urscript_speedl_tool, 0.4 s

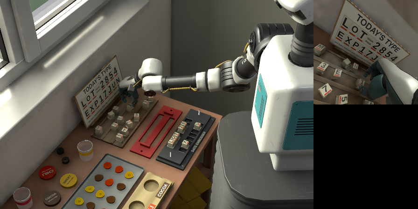R -123 1216 1373, 0 100 0, -82 0 57, 15, tips 15 25 125, 16 68 126, 6 43 74, -10 40 66, -21 39 60. Base. Camera 1275, -1 67 74, 100 1 0

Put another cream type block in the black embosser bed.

speedl(in_tool([-0.005, -0.003, 0.045, 0.00, 0.00, 0.03]), a=5)
rq_move(215)
set_thumb([0.000, 0.000, 0.000])
set_index([0.000, 0.000, 0.000])
set_middle([0.000, 0.000, 0.000])
set_ring([0.000, 0.000, 0.000])
set_little([0.000, 0.000, 0.000])
set_base([0.000, 0.000, 0.000])
